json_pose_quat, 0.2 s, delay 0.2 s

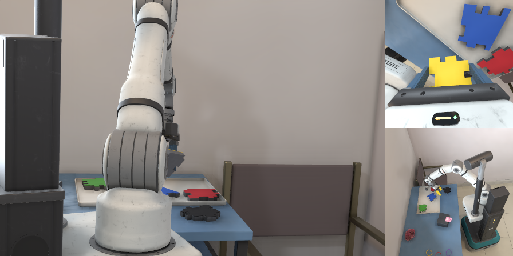R 301 457 895, -11 -32 -94, 84 47 -26, 96. Base. Camera -352 -1114 1278, 42 89 -16, 91 -42 5
{"arm": {"position": [0.301, 0.457, 0.895], "rotation": [0.032, 0.485, 0.858, -0.169], "gripper": 0.096}, "base": [0.000, 0.000, 0.000]}

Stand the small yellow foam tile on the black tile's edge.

{"arm": {"position": [0.357, 0.407, 0.882], "rotation": [0.203, 0.590, 0.741, -0.249]}}
